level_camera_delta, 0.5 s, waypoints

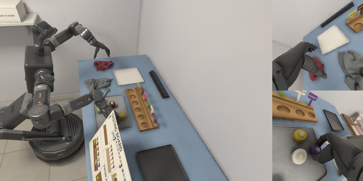R -88 912 724, 0 100 0, 88 0 -47, 33, tips 15 22 124, 23 70 125, 6 70 125, -10 40 61, -21 40 55. L -229 748 1264, 0 100 0, -92 0 -40, 96, tips 15 12 123, 21 -106 124, 4 -106 125, -13 -107 122, -28 -104 102. Base. Camera 1770, 5 66 75, 100 -7 0

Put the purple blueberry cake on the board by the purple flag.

R500469500500500500483t500512498i500494499m500495498r500501496l500501497 L500500500 B500500500
